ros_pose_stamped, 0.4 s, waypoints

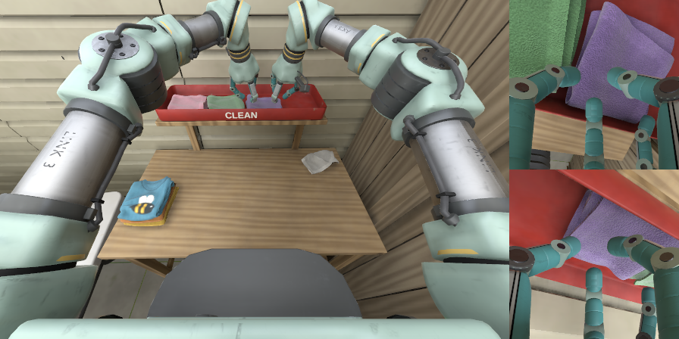R 722 -88 418, 39 12 -92, -4 99 11, 30, tips 0 -23 147, 20 12 147, -20 12 147. L 722 20 419, 38 -13 -92, 77 -50 39, 30, tips 0 23 147, 20 -12 147, -20 -11 146. Base. Head 0 48. Camera 108 -1 700, 66 0 -75, 0 -100 0
right_pose: {position: {x: 0.7220, y: -0.0885, z: 0.4181}, orientation: {x: -0.010, y: 0.978, z: 0.059, w: 0.197}}
right_gripper: {position: 0.0304}
right_thumb: {thumb_x: 0.0000, thumb_y: -0.0232, thumb_z: 0.1467}
right_index: {index_x: 0.0197, index_y: 0.0117, index_z: 0.1465}
right_middle: {middle_x: -0.0204, middle_y: 0.0116, middle_z: 0.1466}
left_pose: {position: {x: 0.7223, y: 0.0198, z: 0.4195}, orientation: {x: 0.855, y: 0.477, z: 0.139, w: 0.151}}
left_gripper: {position: 0.0300}
left_thumb: {thumb_x: 0.0000, thumb_y: 0.0229, thumb_z: 0.1465}
left_index: {index_x: 0.0203, index_y: -0.0116, index_z: 0.1471}
left_middle: {middle_x: -0.0197, middle_y: -0.0113, middle_z: 0.1464}
base: {forward: 0.0000, left: 0.0000, turn_left: 0.000}
head: {pan: 0.000, tilt: 0.838}

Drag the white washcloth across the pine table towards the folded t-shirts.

right_pose: {position: {x: 0.6932, y: -0.0999, z: 0.4795}, orientation: {x: -0.006, y: 0.981, z: 0.059, w: 0.186}}
right_gripper: {position: 0.0300}
right_thumb: {thumb_x: 0.0000, thumb_y: -0.0227, thumb_z: 0.1472}
right_index: {index_x: 0.0193, index_y: 0.0119, index_z: 0.1468}
right_middle: {middle_x: -0.0204, middle_y: 0.0120, middle_z: 0.1472}
left_pose: {position: {x: 0.6933, y: 0.0320, z: 0.4814}, orientation: {x: 0.858, y: 0.478, z: 0.127, w: 0.140}}
left_gripper: {position: 0.0310}
left_thumb: {thumb_x: 0.0000, thumb_y: 0.0230, thumb_z: 0.1465}
left_index: {index_x: 0.0211, index_y: -0.0116, index_z: 0.1474}
left_middle: {middle_x: -0.0196, middle_y: -0.0111, middle_z: 0.1465}
